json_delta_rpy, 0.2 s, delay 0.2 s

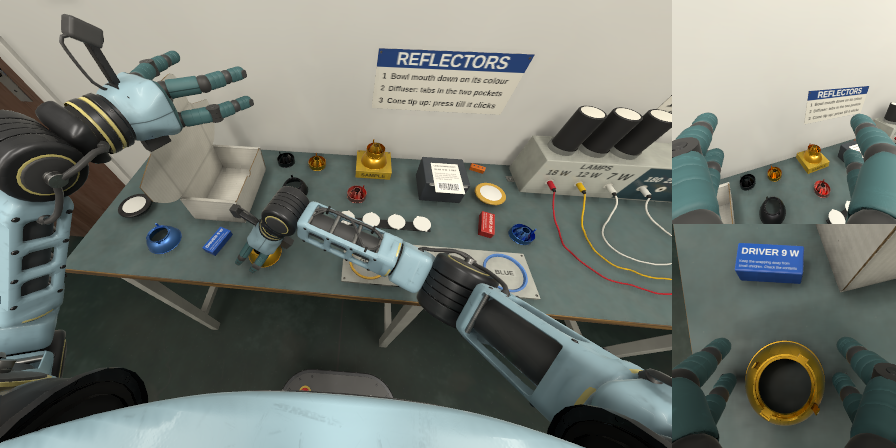R 423 221 825, 14 49 -86, 96 -27 0, 92, tips 19 -54 131, 19 54 131, -19 55 131, -19 -54 131. L 493 221 1187, 89 -44 -7, -44 -90 4, 112, tips 19 66 131, 19 -66 131, -19 -66 131, -19 66 131. Base. Camera 125 7 1362, 58 4 -82, 7 -100 0

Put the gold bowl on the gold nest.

{"right": {"grip": 0.64, "thumb": {"thumb_x": 0.0, "thumb_y": 1.2, "thumb_z": 0.0}, "index": {"index_x": 0.0, "index_y": -3.9, "index_z": 0.1}, "middle": {"middle_x": 0.0, "middle_y": -4.0, "middle_z": 0.1}, "ring": {"ring_x": 0.0, "ring_y": 3.9, "ring_z": 0.1}}}
